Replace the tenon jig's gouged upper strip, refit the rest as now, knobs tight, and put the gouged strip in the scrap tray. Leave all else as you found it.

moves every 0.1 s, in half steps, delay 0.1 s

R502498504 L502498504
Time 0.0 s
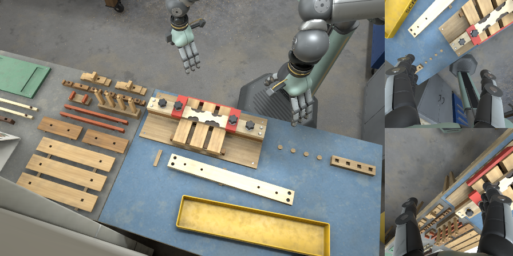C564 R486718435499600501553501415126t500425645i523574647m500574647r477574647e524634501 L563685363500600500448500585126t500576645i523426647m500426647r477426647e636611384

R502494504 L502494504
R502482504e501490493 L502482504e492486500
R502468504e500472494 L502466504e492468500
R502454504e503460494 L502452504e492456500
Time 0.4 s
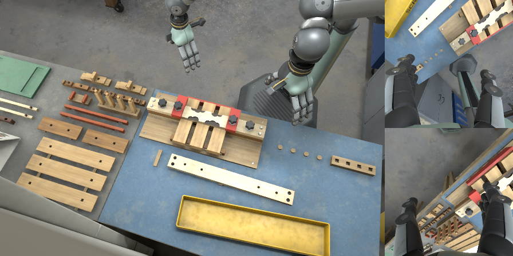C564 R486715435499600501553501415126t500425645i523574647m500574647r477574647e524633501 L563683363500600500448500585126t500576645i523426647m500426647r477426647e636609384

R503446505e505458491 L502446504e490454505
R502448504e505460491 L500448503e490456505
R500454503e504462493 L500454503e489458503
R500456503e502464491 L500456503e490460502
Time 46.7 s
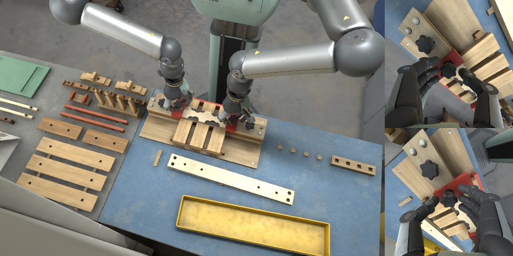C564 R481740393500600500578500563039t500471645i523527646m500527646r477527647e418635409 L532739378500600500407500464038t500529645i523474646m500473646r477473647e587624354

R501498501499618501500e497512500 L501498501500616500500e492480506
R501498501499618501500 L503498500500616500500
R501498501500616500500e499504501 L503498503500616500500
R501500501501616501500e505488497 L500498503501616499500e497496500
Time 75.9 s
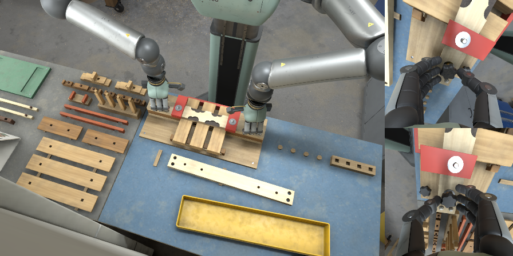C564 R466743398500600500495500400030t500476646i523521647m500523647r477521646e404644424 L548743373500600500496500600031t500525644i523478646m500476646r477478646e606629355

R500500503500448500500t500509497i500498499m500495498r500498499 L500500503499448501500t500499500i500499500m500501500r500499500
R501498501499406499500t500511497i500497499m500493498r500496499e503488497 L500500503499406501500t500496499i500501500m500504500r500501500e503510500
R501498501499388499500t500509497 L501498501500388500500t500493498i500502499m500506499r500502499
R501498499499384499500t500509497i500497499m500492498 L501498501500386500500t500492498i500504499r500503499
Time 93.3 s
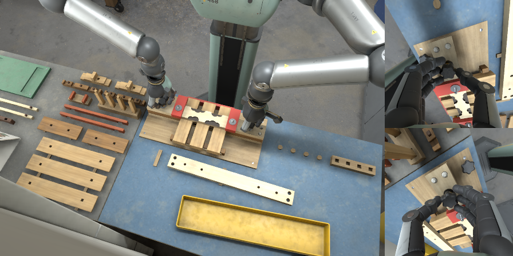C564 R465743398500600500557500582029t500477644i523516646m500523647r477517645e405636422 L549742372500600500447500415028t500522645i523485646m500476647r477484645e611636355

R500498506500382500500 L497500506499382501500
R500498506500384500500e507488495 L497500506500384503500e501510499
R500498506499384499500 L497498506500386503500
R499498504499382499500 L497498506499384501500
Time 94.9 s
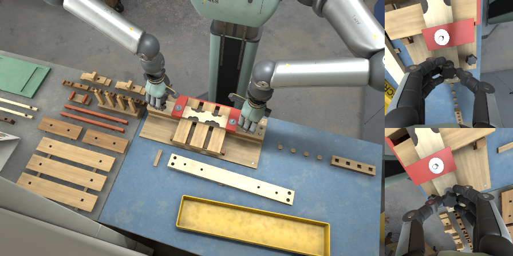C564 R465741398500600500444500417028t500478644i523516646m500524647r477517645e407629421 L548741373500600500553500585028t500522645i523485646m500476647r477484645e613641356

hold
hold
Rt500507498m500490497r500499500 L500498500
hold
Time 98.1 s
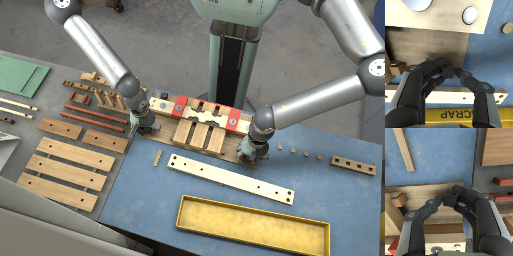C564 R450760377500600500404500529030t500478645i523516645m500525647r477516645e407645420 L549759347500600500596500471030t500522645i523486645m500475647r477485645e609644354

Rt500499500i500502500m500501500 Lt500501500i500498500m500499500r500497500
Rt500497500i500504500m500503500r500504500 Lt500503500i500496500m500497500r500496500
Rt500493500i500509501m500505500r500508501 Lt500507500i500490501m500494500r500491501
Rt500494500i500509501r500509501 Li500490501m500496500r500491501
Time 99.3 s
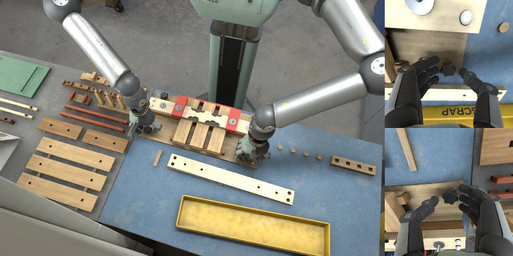C564 R450757377500600500406500535041t500470645i523528647m500529646r477528647e406644420 L549756347500600500594500465040t500530645i523473647m500472647r477472646e609642355

R510456504501590501500 L493456507501590499500e492456500
R510456501501592501500 L493456507501594499500e496470502
R510456501501596501500 L492454506501596499500e496476502
R511456502501596501500 L493456507500594500500e495470503
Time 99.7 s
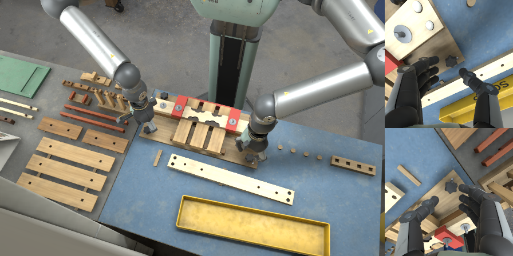C564 R452747377500600500448500585041t500470645i523528647m500528646r477528647e405643423 L547747348500600500552500414040t500530645i523472647m500472647r477472646e609635355

R511454502501594501500 L493456505500594500500
R510458504500590500500e505470497 L493458507500590500500
R507466501500572500500e508466494 L495464506500572500500
R507476501500548500500e509474492 L497476506501548499500
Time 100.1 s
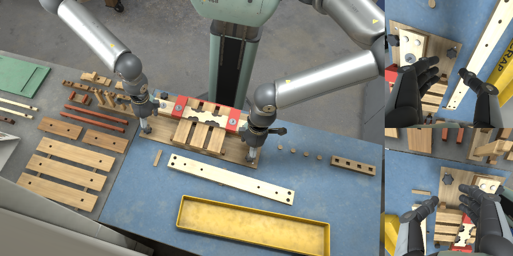C564 R454738377500600500513500599041t500470645i523528647m500528646r477528647e405639423 L545737349499600500487500401040t500530645i523472647m500472647r477472646e608627356

R504488501500526500500e504488496 L500488503500524500500
Re503498497 L501498501500508500500
hold
R500498503 L500498503
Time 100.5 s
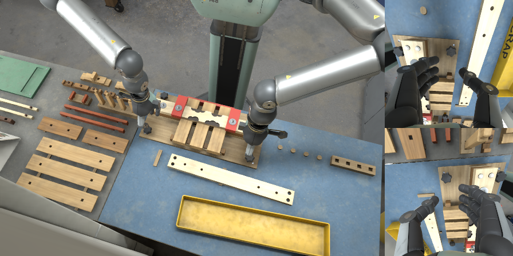C564 R455736376500600500529500596041t500470645i523528647m500528646r477528647e405635423 L545736349500600500470500404040t500530645i523472647m500472647r477472646e608624357

R500496503500500500500
hold
Lt500502501i500496501m500498501r500496501
R501500501 Lt500513503i500483502m500487503r500481503
Lt500526504i500457500m500471503r500454499
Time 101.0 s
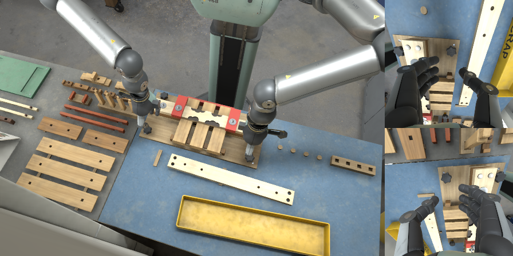C564 R455736377500600500529500596041t500470645i523528647m500528646r477528647e405635423 L545735349500600500471500404041t500530645i523472647m500472647r477472647e608624357

Lt500537501i500434485m500461500r500442490
Lt500534498i500443481m500466497r500450485
Lr500470486
Lt500515496i500486490r500485491
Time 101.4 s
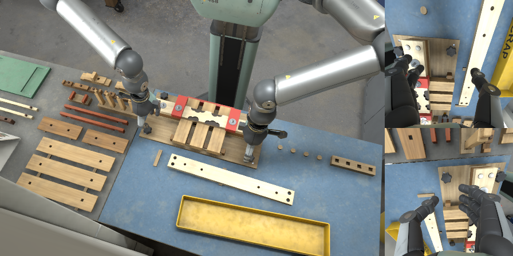C564 R455736376500600500529500596041t500470645i523528647m500528646r477528647e405635423 L545735349500600500471500404108t500561649i523413640m500435649r477417642e608624357

Lr500491493
Lt500505498i500497498r500493495
Rt500498501i500504501m500502501r500504501 Lr500494495
Rt500487503i500517502m500513503r500517502
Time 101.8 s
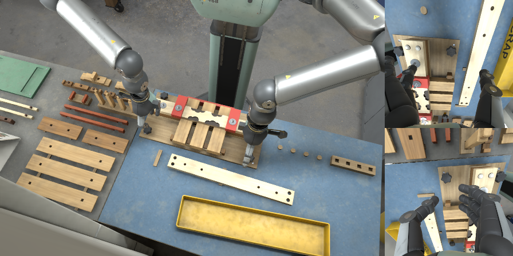C564 R455736377500600500529500596041t500470645i523528647m500528646r477528647e405635423 L545735349500600500471500404126t500575646i523399630m500427647r477401632e608624357

Rt500474504i500543500m500529504r500543500
Rt500463501i500566485m500539500r500566485 Lr500498498
Rt500466498i500557481m500534497r500557481
hold
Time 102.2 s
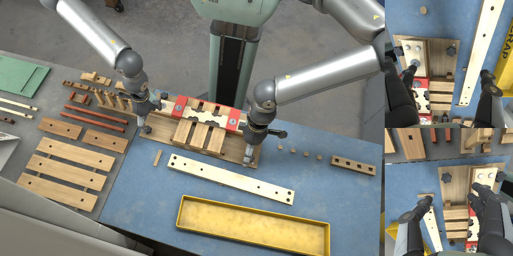C564 R455736377500600500529500596086t500450649i523566648m500553651r477566648e405635423 L545735349500600500471500404126t500575645i523398630m500427647r477400632e608624357

Rt500485496i500514490r500514490
Ri500506495r500506495
hold
R502498507t500501499m500497500 L502500507t500497500m500503500r500498498
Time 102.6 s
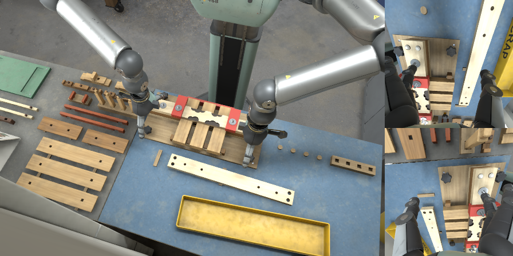C564 R455736377500600500529500596126t500427646i523600631m500573647r477601631e405635423 L545735349500600500471500404126t500576645i523398630m500427647r477399631e608624357

R506500514t500506500m500493500 L502500515t500493500m500507500
R510502519t500509500m500490500 L503502521t500490500m500510500
R510502522t500511499m500490499 L504502522t500489500m500511500
R510502522t500509499m500490499 L504502522t500490500m500511500
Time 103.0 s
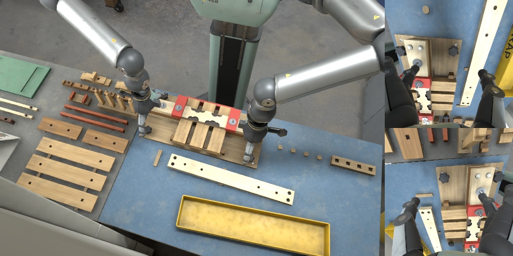C564 R456737379500600500529500596118t500431646i523602629m500567647r477602629e405636423 L545736351500600500471500404118t500569645i523398630m500433647r477400631e608625357

R511502521t500508499m500490499 L504502522t500492500m500511500
R511502521t500506500m500489500 L504502522t500494500m500511500
R511500521t500506500m500489500 L503502524t500494499m500511499
R510500522t500507500m500488499 L503502524t500494499m500511497
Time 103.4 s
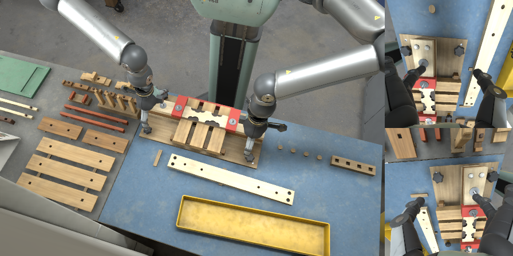C564 R458737383500600500529500596096t500441645i523602629m500554646r477602629e404636424 L546736356500600500471500404095t500559646i523398630m500447647r477400631e609625357

R510502522t500508500m500488494 L504502522t500493499m500511493
R511502521t500508500m500488489 L504502522t500492500m500511490
R511502521t500509500m500489486 L504502522t500491500m500511487
R511502521t500509497m500490490 L504502522t500490497m500510490
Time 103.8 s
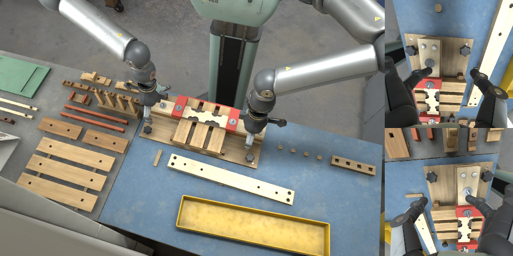C564 R460738387500600500529500596073t500448645i523602629m500539641r477602629e404637425 L547737361500600500471500404074t500553645i523398630m500461641r477400631e609626357

R510502522t500509493m500491494 L504502522t500490493m500509494e493498499
R508502521t500509491m500497498 L503502524t500491491m500503498
R508502521t500509488m500497499 L501500523t500491488m500503499
R510502519t500510489m500498500 L503502521t500491489m500502500
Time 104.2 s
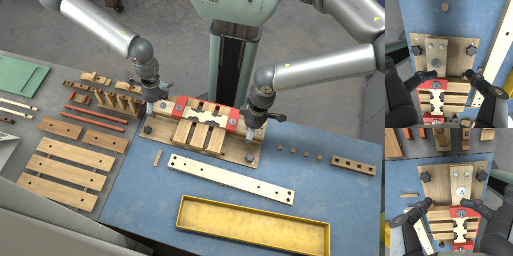C564 R462738391500600500529500596052t500459640i523602629m500528631r477602629e403638425 L547738365500600500471500404051t500541640i523398630m500472631r477400631e609626357

R510504519501500501500t500510492 L504504520t500491492
R510506519t500504499m500498499 L504506520t500496499m500502499
R509506516t500498504i500498502m500494498r500498502 L504506517t500502504i500502502m500506498r500499499
R508508515t500496501i500501500m500499500r500501500e500500497 L504508517t500504501i500500499m500501500r500498498
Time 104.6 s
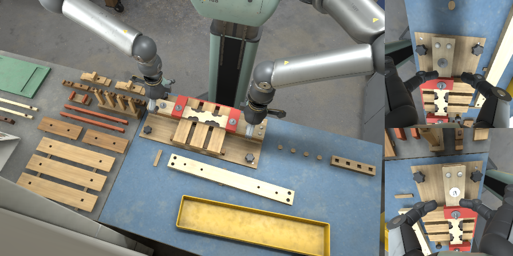C564 R464740395500600500529500596039t500470629i523602629m500526631r477602629e404639424 L548739369500600500471500404039t500531629i523398630m500474631r477400631e608627356

R506508514t500501498 L504508517t500499499m500499501
R505510512m500503501 L502510515t500497497r500497497
R506512511t500503498 L501512511
R503516508t500503499m500501500 L502516507
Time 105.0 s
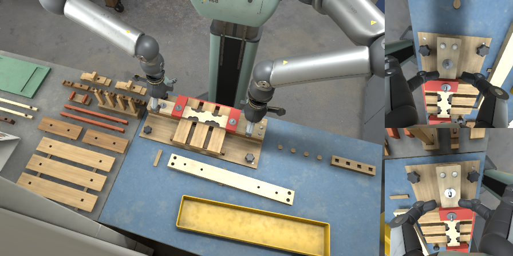C564 R465742398500600500529500596039t500469630i523603629m500525630r477602630e404639424 L548741372500600501471500404039t500532630i523401632m500475631r477401632e608628356

R502518504t500503500 L502518504t500497500i500498498r500497498
R501518501 L500518503
R501516501r500502498 L500516503r500496496
R500516503 L500516503i500495495r500498498
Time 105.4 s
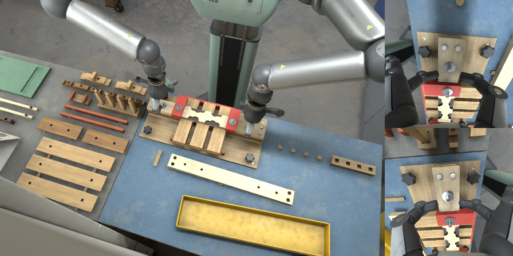C564 R465746398500600500529500596037t500471629i523603629m500526631r477601631e405642423 L548745373500600501471501404037t500529629i523403634m500474631r477400631e607631355

R500514503 L501516501
R501514501 L501514501e501524499
R501512501 L501510501e507524498
R501506501 L500508503e504520498
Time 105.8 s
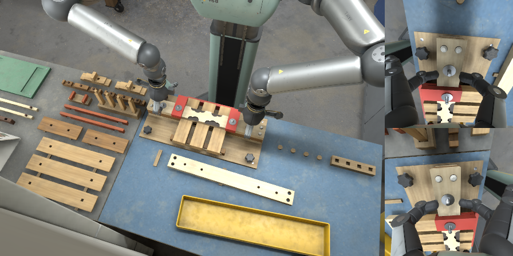C564 R465749399500600500529500596036t500472629i523603629m500526631r477601631e405645423 L548749373500600500471500404036t500528629i523403634m500474631r477398629e606635354

Le503512500
hold
R500498503 L501496501
hold
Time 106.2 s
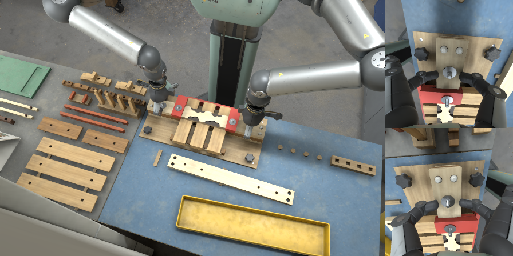C564 R466750399500600500529500596036t500472629i523603629m500526631r477601631e405645422 L548750373500600501471501404036t500528629i523402634m500474631r477397629e607638354

hold
hold
R500500500 L501500499
hold
R501500501 L501502499
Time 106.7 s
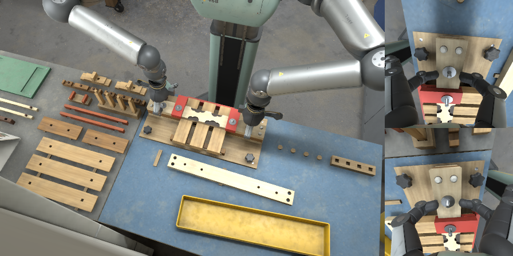C564 R465750398500600500529500596036t500472629i523603629m500526631r477601631e405645423 L548750373500600500471500404036t500528629i523402634m500474631r477397629e607638354

R501502501
hold
L500500503
R501502501 L500502503
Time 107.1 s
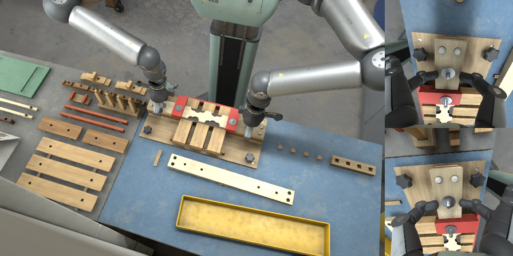C564 R465751398500600500529500596036t500472629i523603629m500526630r477601631e405646422 L549750372500600501471500404036t500528629i523402634m500474631r477397629e608638354

hold
L501500501
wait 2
Rm500500501
R500500503 L501500501
hold
L501502501
hold
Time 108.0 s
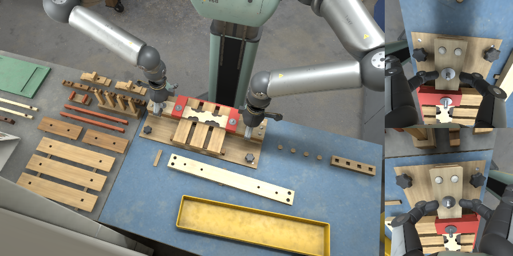C564 R465751398500600500529500596036t500472629i523603629m500526630r477601631e405646422 L549751373500600501471500404036t500528629i523402634m500474631r477397629e607638354

Lm500499500
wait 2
Rt500503500m500497500r500502498 Lt500497500m500503500
Rt500507500m500493500 Lt500493500m500507500
Rt500510500m500490500 Lt500490500m500510500
Rt500500499m500498499r500502498 Lt500501500m500501500
Rt500499499i500497502m500497498r500500499 L500500500t500501499i500497497m500503498r500503503
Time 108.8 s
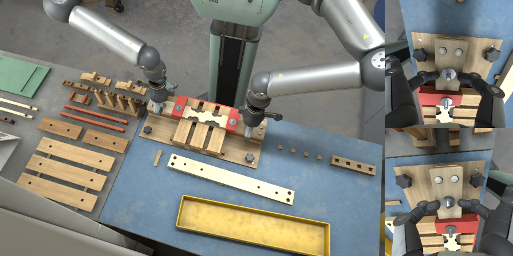C564 R465751398500600500529500596028t500477629i523603629m500522631r477601631e405646422 L549751373500600501471501404029t500523629i523402634m500477631r477397629e608639354

Rt500500498i500494505m500495496r500496503 Lt500501498i500501500m500505497r500506505
Ri500494505r500494505 Li500504503m500506497
Rt500504499i500494505m500493498r500494504 Lt500496498i500504503m500508497r500506505
Rt500504499i500494505r500496503 Lt500496499i500503502m500506499r500506505
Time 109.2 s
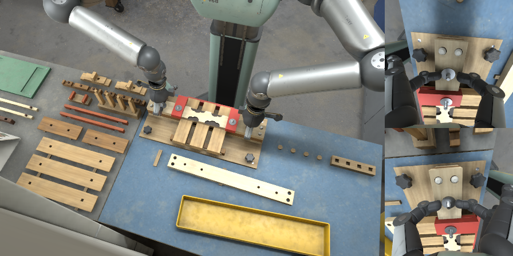C564 R465751398500600500529500596023t500478627i523598633m500518628r477594636e405646422 L549751372500600501471501404025t500523628i523406637m500480629r477402633e607639354

Ri500493505r500497502 Li500502501r500507505
Rt500505499i500493505m500494499r500495503 Lt500496500m500506499r500507505
Ri500493504m500494498r500497502 Li500499499m500506498
Ri500494504m500493498r500497502 Lt500496499m500507497r500505503
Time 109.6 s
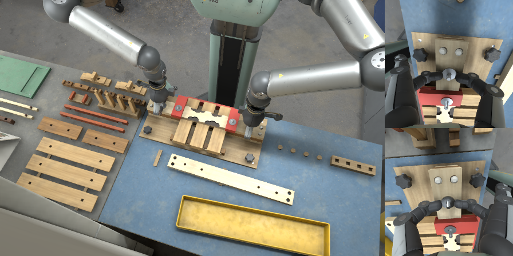C564 R465751398500600500529500596021t500478628i523591638m500517629r477590639e405646422 L549751373500600500471500404021t500521628i523414642m500482629r477409639e607639354

Rt500505498i500495503r500496502 Lt500496499m500508497
Ri500495503r500498501
R501498501i500497501r500498501 L501498501r500503502
Ri500498501r500497501 Lr500503502
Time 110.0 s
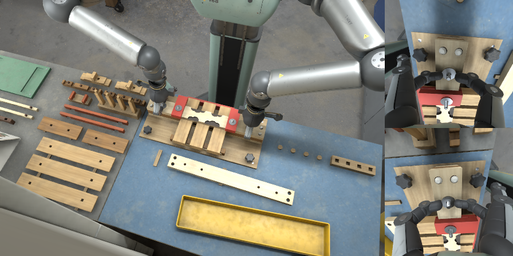C564 R465751398500600500529500596021t500479628i523585642m500518629r477585642e405646422 L549751373500600500471500404021t500520628i523416643m500482630r477414641e607638354

R501496501t500506498i500498501m500492496 L500496500
R500492503i500497501 L500492500t500496498r500501500
R500488503r500496502 L501488501
R501484501 L501484501
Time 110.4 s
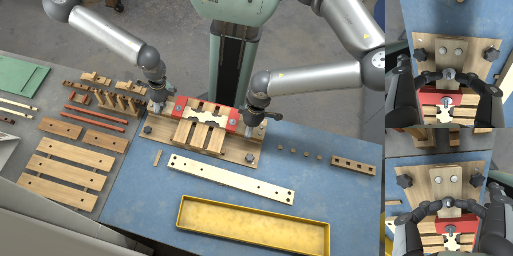C564 R465750398500600500529500596021t500479629i523582644m500518630r477582643e405645423 L549750373500600501471501404021t500520628i523416643m500482630r477417643e608638354

R501478501i500498501r500496502 L501476501r500502501
R500472503 L501470501r500504502
R500466503 L500466503
R505464494500488500500 L493466499500508500500
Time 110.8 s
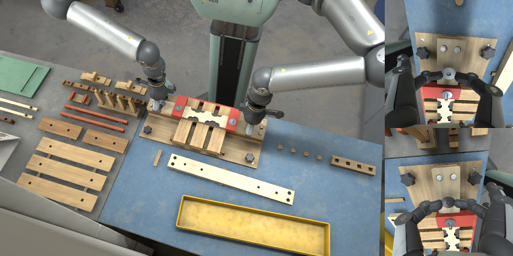C564 R465746398500600500529500596021t500479629i523579645m500518630r477578645e404643423 L549745373500600500471500404021t500520628i523416643m500482630r477418643e609635355

R517468475500452500500 L471468487500536500500
R529474456500420500500e533476460 L449474476500562500500
R535486448500406500500e540478452 L436486470500576497500e433478491
R540496450499402499500e543484452 L433496467499580499500e432482493
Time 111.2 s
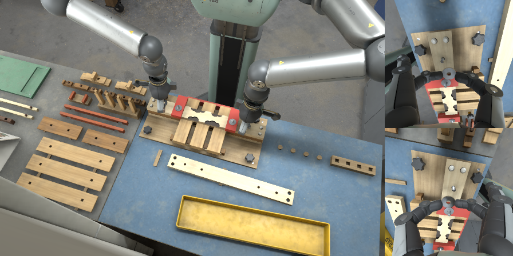C564 R469739393500600500497500600021t500479629i523578645m500518630r477578645e407638420 L543739370500600500448500414021t500520628i523416643m500482630r477420645e605630355

R538500454499402499500e544490456 L432500468500580500500e432488495
R540500455499400499500e547490456 L432502468500582500500e432492498
R541502457499402499500e549490458 L433502470500582500500e432494501
R541504457499404499500 L439506470500576500500e436498502
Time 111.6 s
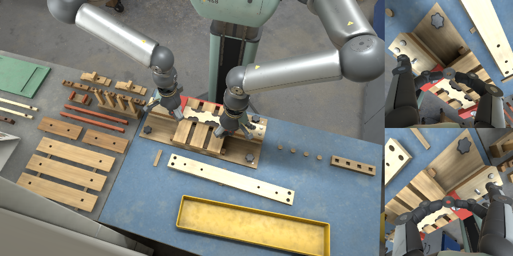C564 R477739382500600500430500571021t500479629i523578645m500518630r477578645e417635410 L528739362500600500408500460021t500520628i523416643m500482630r477420645e589627354

R536514460500414500500 L449520476500562500500e445510502
R528530469500430500500 L462538482499544501500e451522501
R516556482499460499500 L483558492499522501500
R507570495499484499500 L496562499
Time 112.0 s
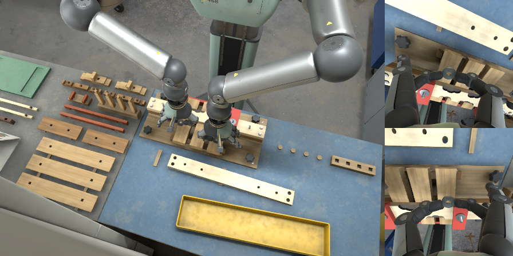C564 R484743373500600501401500516021t500479629i523578645m500518630r477578645e427634402 L516744356501600500400501505021t500520628i523416643m500482630r477420645e576628354

R501554501 L500548503
R500526503 L501524501500500500500
R502512504 L503512503
R501506501 L502506504
